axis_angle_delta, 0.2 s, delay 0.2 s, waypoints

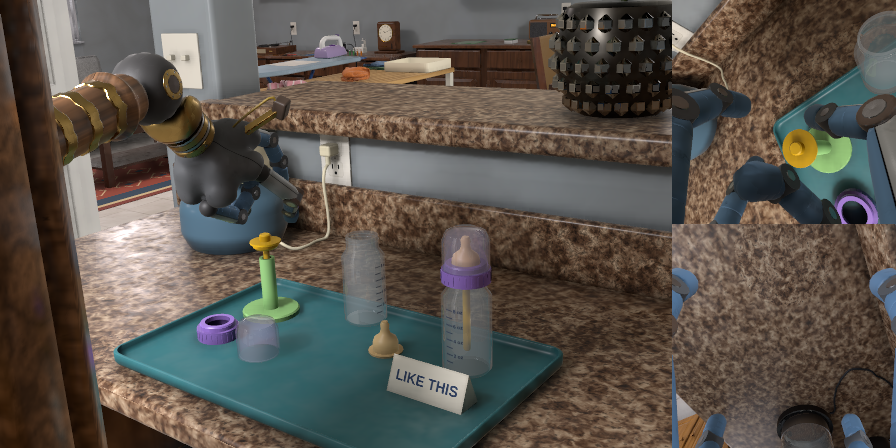R 579 -669 265, 0 0 -100, -5 -100 0, 195, tips 0 -110 179, 109 0 179, 0 109 179, -109 0 179. L 706 102 163, 70 -15 -70, -21 -98 0, 60, tips 0 39 179, 54 0 179, 0 -40 179, 26 0 114. Camera -291 -366 468, 90 33 -29, 33 -94 -6

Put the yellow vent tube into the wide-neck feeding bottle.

right position: 0.0 0.0 0.0; rotation: -0.37 -0.88 -0.29 0.1
left position: 0.4 0.6 -0.6; rotation: 0.39 -0.67 0.63 0.3; thumb: 0.0 0.0 0.0; index: 0.1 0.0 0.1; middle: 0.0 0.0 0.0; ring: 0.0 0.0 0.0
